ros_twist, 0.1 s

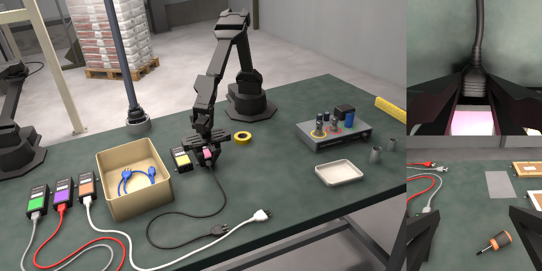R 278 -471 1049, 86 2 -51, 6 -100 6, 66. L 370 203 875, -4 -2 -100, 3 -100 1, 22. Camera 1143 59 1477, -83 15 -53, 24 96 -11

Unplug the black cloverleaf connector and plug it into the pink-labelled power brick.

right_twist: {linear: {x: 0.000, y: 0.000, z: 0.000}, angular: {x: 0.00, y: 0.00, z: 0.00}}
right_gripper: {position: 0.066}
left_twist: {linear: {x: 0.000, y: 0.000, z: 0.000}, angular: {x: -0.02, y: -0.02, z: -0.01}}
left_gripper: {position: 0.012}
